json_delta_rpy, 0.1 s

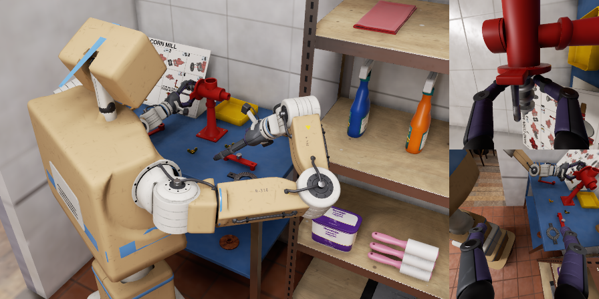R 356 -28 336, -18 76 -63, 96 28 7, 126, tips 0 -74 146, 0 74 147. L 577 542 200, 97 20 15, 14 7 -99, 31, tips 0 24 146, 0 -24 146. Base. Camera -308 -942 1104, 46 68 -57, 81 -58 -2

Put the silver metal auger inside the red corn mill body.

{"left": {"position": {"x": 0.4, "y": -0.5, "z": 0.0}, "grip": 0.13}}
